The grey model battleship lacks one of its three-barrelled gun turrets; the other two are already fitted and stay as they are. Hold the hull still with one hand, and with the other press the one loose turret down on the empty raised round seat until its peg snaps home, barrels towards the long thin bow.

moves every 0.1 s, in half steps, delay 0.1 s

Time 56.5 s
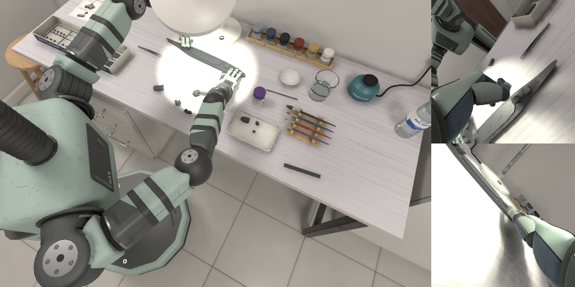C565 R511693400505596528540473587026t546587563i522621581m504630584r485622581e487634297 L473676445501600501550498587000t525455571i514456606m505463567r491466564e440609410

Rm500499501 Lt494507499i500504499m500500496r500501494
Lt498503499i500502499r500500495
R498502496m500498501 L501502502i500503499
R498504496m500498502 L502508508t499501499
Rm500497503 L502512508i500499500
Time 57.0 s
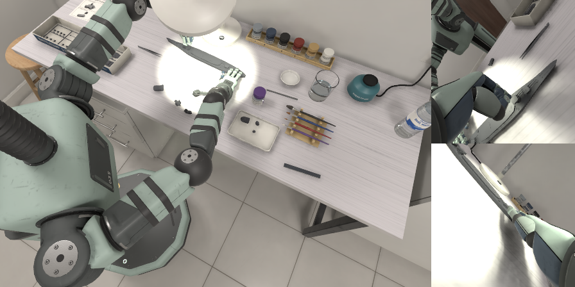C565 R512693400505596528540472587026t546587563i522620581m504630584r485622581e487634297 L473677446501600501550498587000t520463568i515460604m505463563r491466556e440612411

R498504496 L499510503i500499500
L498508496t499500499
L497508495
Rm500497504 L496508497i500499500e498518505
Rr500498504 L496506497t499500500i500499500e498522508
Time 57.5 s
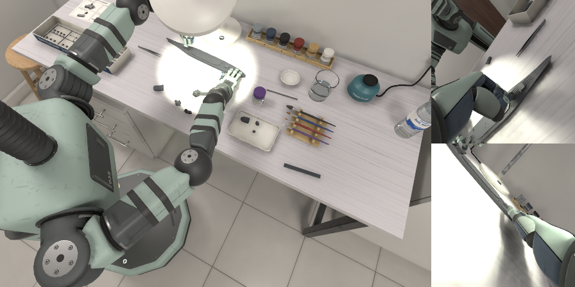C565 R512693400505596528540472587026t546587563i522620581m504630584r485622581e487634297 L473680446501600501550498587000t518463567i515462604m505463563r492466555e441615411

L496498497i500499500
Rm499496504 L498490496i499497501
Rr499498502 L500478496
Rr499498503 L500470496
Rr499497503 L498470496i500499500
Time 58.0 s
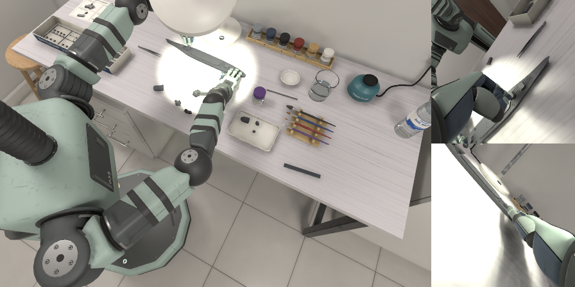C565 R512693400505596529540472587025t546587563i522620581m503629585r485622582e487634297 L473677446501600501550498587000t518463568i515461604m505463563r492466555e440614412

Rm500496504r499498502 L498476496i500499500
Rm500496505r500499501 L498486496
L498494496i500499501
Rr500498502 Li500499500
Rr500498502
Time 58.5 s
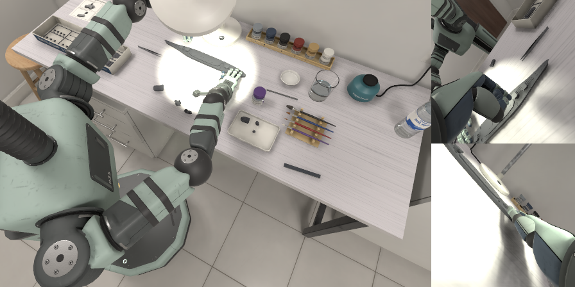C565 R512693400505596528540472587025t546587563i522620581m504629585r485622581e487634297 L473674446501600501550498587000t518463568i515462604m505463563r492466555e439612411

Li499498501
R497500495r500497503 L498494496500498500500
R497494495 L497488495500494500500
R498486496 L496480493500488500500
R498478496 L495470491500480500500
